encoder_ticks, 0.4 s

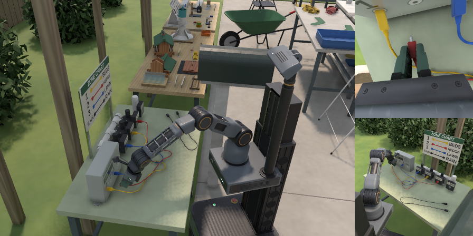R joints -14 48 70 -22 40 52, 698 115 890, 45 -13 -89, -39 -92 -6, 13. Torso joints 439. Base. Camera 753 1290 2061, -21 -80 -56, -97 25 2
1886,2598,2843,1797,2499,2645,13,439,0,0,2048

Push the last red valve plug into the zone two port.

1896,2607,2824,1807,2506,2626,0,439,0,0,2048
